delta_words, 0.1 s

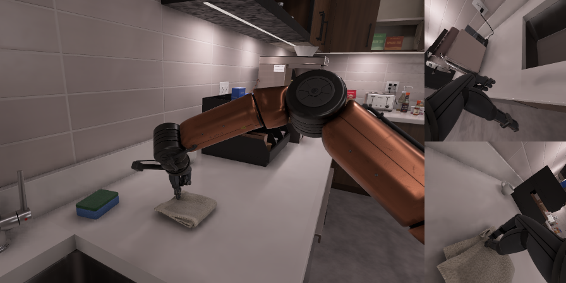R -83 337 630, 2 100 6, 13 -6 99, 0, tips 13 30 105, 14 43 105, 5 38 54, -9 36 48. L -83 251 -141, 0 100 0, 96 0 28, 81, tips 13 10 103, 18 -89 104, 3 -89 105, -11 -90 102. Camera 372, 1 28 96, 100 -3 0

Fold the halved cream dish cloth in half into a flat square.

R right 0 open 3t500495499i499511500m500500506r501499505 L right 0
